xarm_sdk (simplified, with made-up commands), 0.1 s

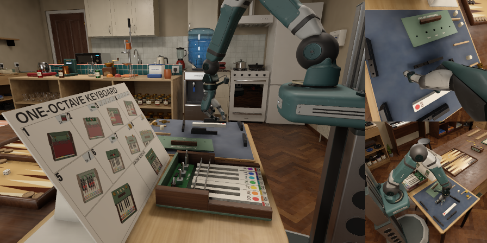R 402 -153 72, -45 -40 -80, 59 54 -60, 0, tips 74 41 109, 21 49 123, 6 40 64. Base. Camera 176 827 341, 36 -89 -28, -93 -38 -1
arm.set_servo_cartesian([402.0, -153.4, 71.9, -142.9, -0.2, 132.2])
arm.set_gripper_position(0)
arm.move_thumb(74.4, 40.9, 109.5)
arm.move_index(21.0, 49.2, 122.7)
arm.move_middle(5.6, 40.0, 63.8)
base.move(0.0, 0.0, 0.0)

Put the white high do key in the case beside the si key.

arm.set_servo_cartesian([423.6, -197.5, 71.3, -143.1, -0.1, 112.7])
arm.move_thumb(74.4, 41.0, 109.4)
arm.move_index(21.1, 49.3, 122.7)
arm.move_middle(5.5, 40.0, 64.4)
